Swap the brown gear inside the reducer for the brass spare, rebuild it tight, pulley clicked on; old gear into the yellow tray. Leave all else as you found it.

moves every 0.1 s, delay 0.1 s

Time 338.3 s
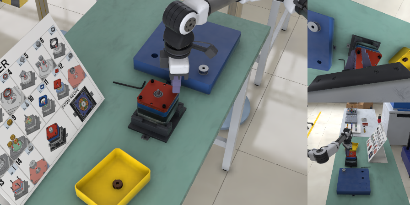C547 R514731473500600500525500403017e586681528

R500500500500443500500
R500500500500444501500e498508500
R500500500500444501500
R500500500501443501500e500506501
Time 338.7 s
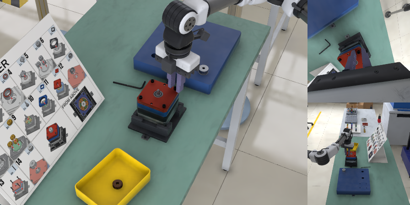C547 R514731473500600500587500451017e586685528

R500500500501443500500
R500501500501444500500e499505500
R500501500500444500500
R500500500500443500500e499506500
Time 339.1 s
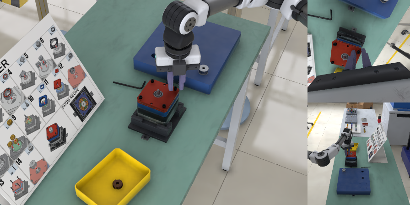C547 R514731473500600500598500520017e585687528

R500499500500443500500e501501501
R500500500500444501500e502489500
R500500500500444501500e503491501
R500500500500443501500
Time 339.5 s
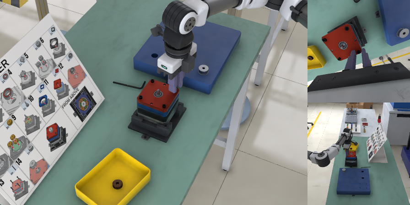C547 R514731473500600500545500589017e586686528

R500500500500443500500e499506500
R500501500500446500482
R500500500500458500500
R500500500500477500500
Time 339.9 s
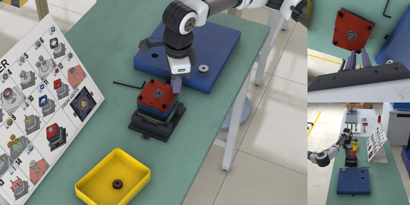C547 R514731473500600500469500595017e585689528

R500500500500510500500e502496501
R500500500500539500500
R500500500500554500500e501493500
R500500500500557500500
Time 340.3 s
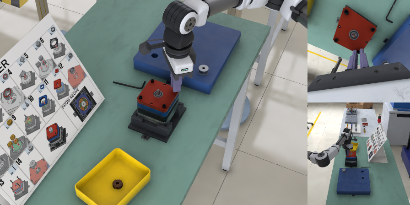C547 R514731473500600500482500598008e585688528

R500500500500557500500e502491500
R500500500500557499500
R500500500500557499500e501490499
R500500500500557499500
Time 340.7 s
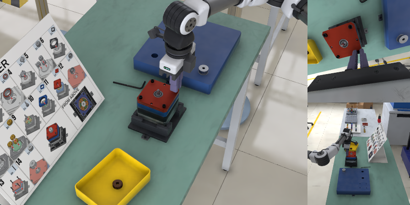C547 R514731473500600500567500574008e586684528

R500500500500557500500e501490499
R500500501500557500500
R500500501500557500500e503490500
R500500501500557499500
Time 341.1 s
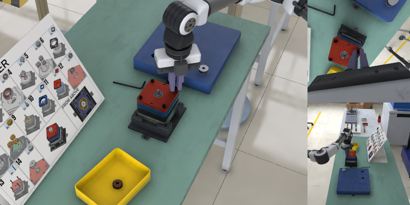C547 R514731473500600500600500502008e587681528

R501500500500558499500e503487499
R501499500500558500500
R501499500500557500500e504486499
R501499500499557499500
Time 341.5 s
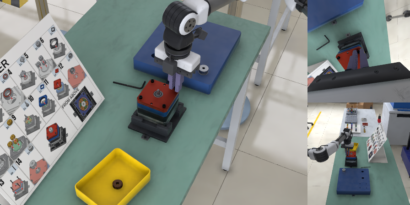C547 R514731473499600500569501428008e587676527

R501499500499557499500e503487498
R501499500499557499500
R501499500500557499500e503485497
R501499500500557499500
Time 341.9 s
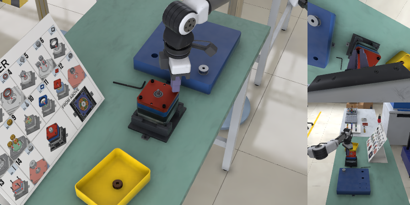C547 R514731473500600500495500400008e588671526

R501499499500557499500e502485496
R501499499499557500500e501496499
R501499499499557500500
R501499499499557499500e500500500
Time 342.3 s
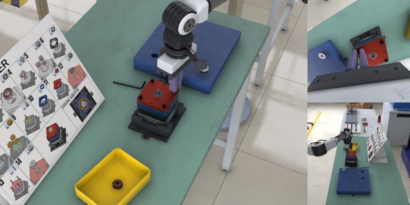C547 R514731473500600500431500428008e589668526

R501499499499557499500e499505501
R501499499500557500500
R500499499500557500500
R500499499499554500510
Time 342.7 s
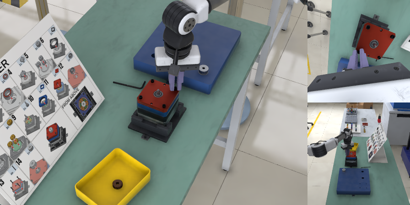C547 R514731473500600500400500501008e589668526

R500499499499542500509e502489497
R500499499500527500500
R500499499500513500500
hold
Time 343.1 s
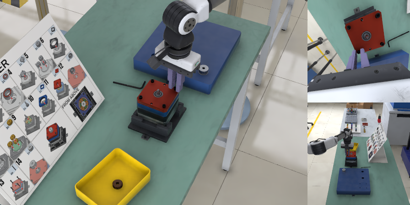C547 R515731473500600500420500560018e589664524

hold
R500500500500500500500
hold
hold
R500500500500477500500
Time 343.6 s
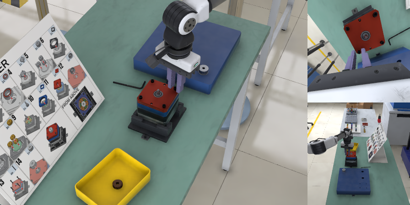C547 R515731473500600500421500562017e589664524

R500500500500455500500e498512504
R500500500500444500500
R500500501501443501500e498514504
R500500500500443501500
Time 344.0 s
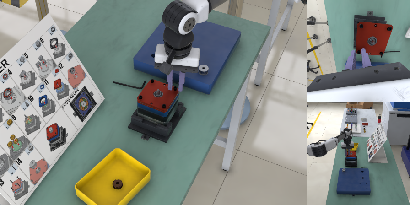C547 R514731473500600500400500495017e588670526

R500501500500443500500e498512503
R500501500500443500500
R500500500501443500500e498511502
R500500500501443500500
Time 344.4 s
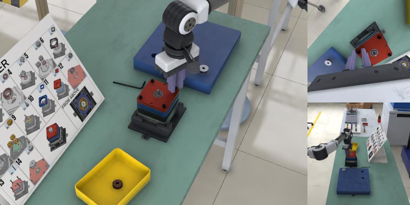C547 R514731473500600500428500431017e588674527

R500500500500443500500e498509501
R500501500500443500500
R500500500500443501500
R500500500500443501500e498510501
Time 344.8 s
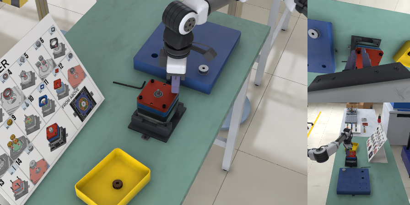C547 R514731473500600500511500401017e587680528

R500500501501443500500
R501500500501443500500e498507500
R500500500500443500500
R500500500500443501500e498509500
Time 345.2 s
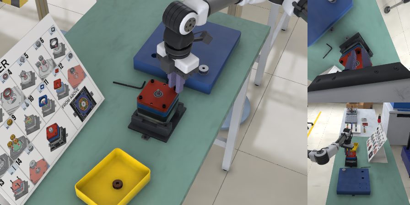C547 R514731473500600500580500440017e586684528

R500500500500443501500e500507501
R500500500500443501500
R500500500500443500500e499505500
R500501500501443500500
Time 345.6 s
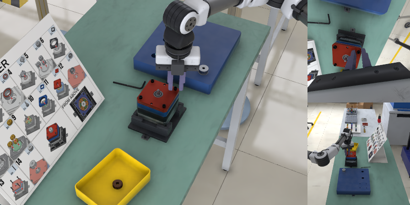C547 R514731473500600499600500507017e586686528

R500500500501443501500
R500500500500443501500e499506500
R500500500500443500500e501494500
R500500500501443500500e502488500
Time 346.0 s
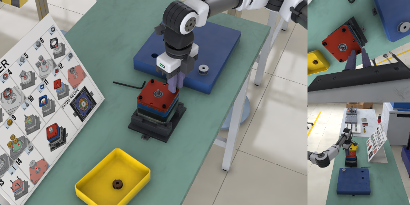C547 R514731473500600500563500578017e585689528

R500500500500443501500e501494500
R500500500500443501500
R500500500500445500483e500507501
R500500499500457500500
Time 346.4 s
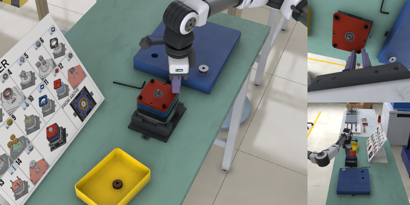C547 R514731473500600500477500597017e585688528

R500500500500476500500
R500500500500510500500
R500500500500539500500e501494500
R500500500500554500500
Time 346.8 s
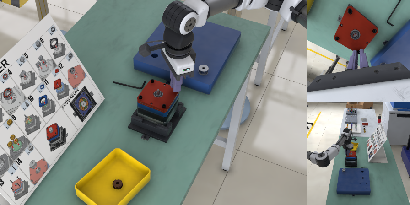C547 R514731473500600500482500598008e585688528

R500500500500557499500e502490500
R500500500500558499500
R500500500500557500500e502492500
R500500500500557500500
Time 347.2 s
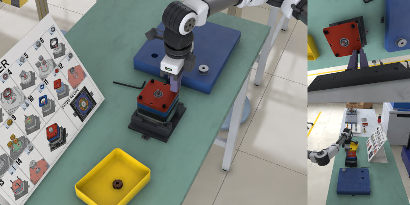C547 R514731473500600500560500580008e586685528

R500500500500557500500e502491500
R500500500499557500500
R500500500500557500500e503489500
R500500500500557499500
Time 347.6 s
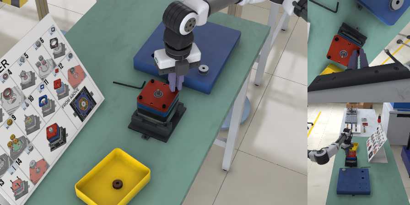C547 R514731473500600500598500522008e586682528

R500500500500557499500e503487499
R501500500499557500500
R500500500500557500500e503488499
R500500500500557499500
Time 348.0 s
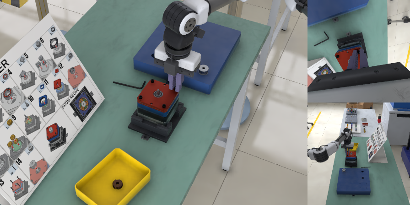C547 R514731473500600500583500444007e587678528

R500500500500557499500e501487497
R500500500500558500500
R500500500499558500500e503486497
R500500500499557500500
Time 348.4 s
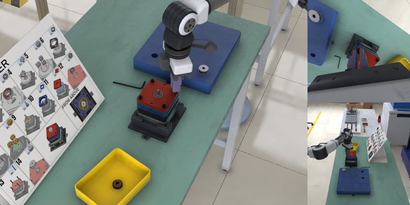C547 R514731473500600500504500400007e588672527

R500500500500557500500e503486497
R500500500500557500500e501494499
R500500500500557500500e500500500
R500500500499557500500
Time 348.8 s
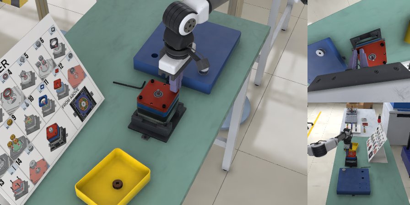C547 R514731473500600500430500428007e589669526

R500500500499557500500e500500500
R500500500499557499500e500502501
R500500500499557499500
R500500500500557500500
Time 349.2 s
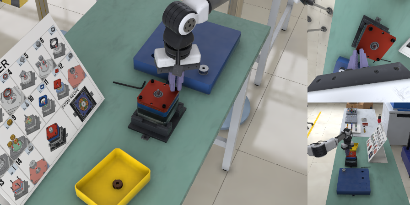C547 R514731473500600500400500491007e589669526

R500499500500555500510e502485495
R500499500500542500500
R500499500500527500500
R500499500500513500500
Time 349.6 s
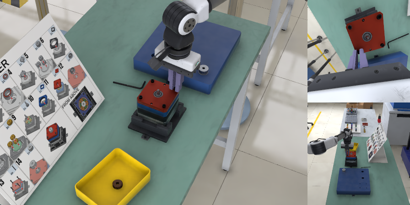C547 R514731473500600500419500559013e589664524

hold
hold
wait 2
R500500500500478500500e498505501
R500501500500455500500
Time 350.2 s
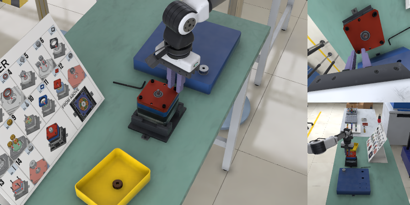C547 R514731473500600500421500562017e589664524

R500501500500444500500e498515505
R500500500501443500500
R500499500501443501500e498512503
R500500499500443501500
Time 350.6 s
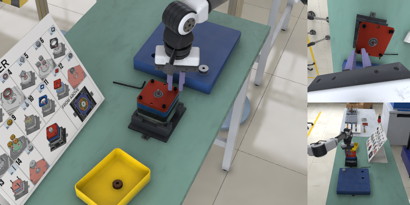C547 R514731473500600500401500485017e588670526

R501501500500443500500e498513503
R500501500500443500500
R500500500500443500500e498511502
R500500500500443500500
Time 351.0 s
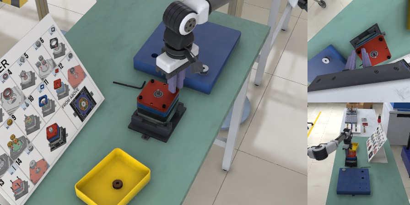C547 R514731473500600500435500424017e588675527

R500500500501443500500e497511501
R500500500501443501500e498510501
R500500500500443501500
R500500501500443500500e500509502
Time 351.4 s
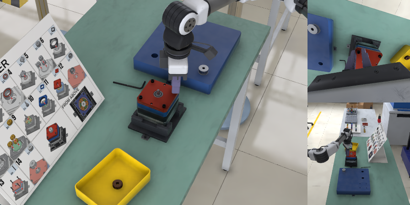C547 R514731473500600500511500401017e587679528

R500500500500443500500
R500500500501443500500e498507500
R500501500501443501500
R500500500500443501500e498508500
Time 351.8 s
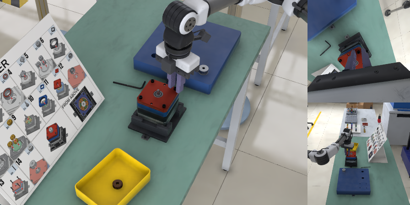C547 R514731473500600500585500448017e586685528

R500500500500443500500
R500500500500443500500e499505500
R500501500500443500500
R500500500501443501500e499506500
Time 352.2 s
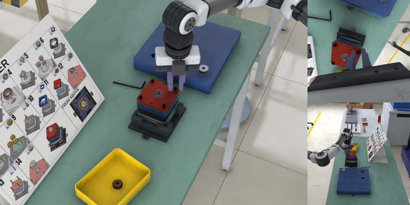C547 R514731473500600500599500517017e585687528

R500500500500442501500e499505500
R500500500500442500500
R500500500500443500500e503492501
R500500500500443501500e502489500
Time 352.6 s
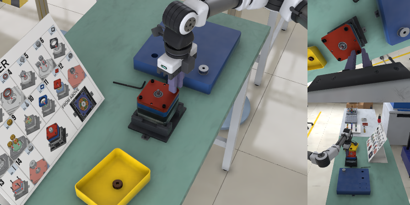C547 R514731473500600500555500584017e585689528

R500499500500443501500e501495500
R500500500500446501482
R500501500500458500500
R500500500500476500500e500500500
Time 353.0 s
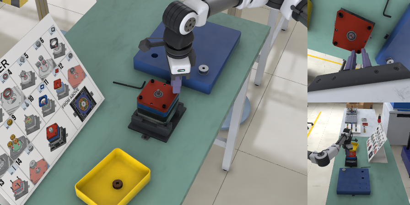C547 R514731473500600500478500598017e585688528

R500500499500509500500
R500500500500539500500
R500500500500554500500e501494500
R500500500500557500500
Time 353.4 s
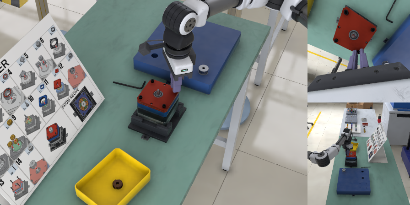C547 R514731473500600500483500598008e585688528

R500500500500558499500e502491500
R500500500499558499500
R500500500500557500500e501490499
R500500500500557500500
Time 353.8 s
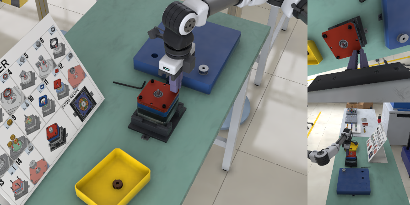C547 R514731473500600500568500573008e586684528

R500500500500557500500e503489500
R500500500499557500500
R500500500499557500500e502490499
R500500500500557499500
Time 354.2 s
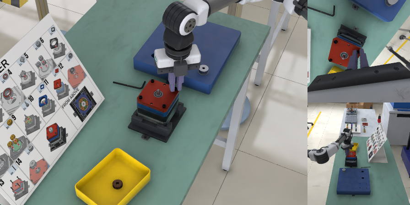C547 R514731473500600500599500511008e587681528

R501500500500557499500e501489498
R501500500500557500500e503488499
R501500500500557500500e503486498
R501500500500557499500
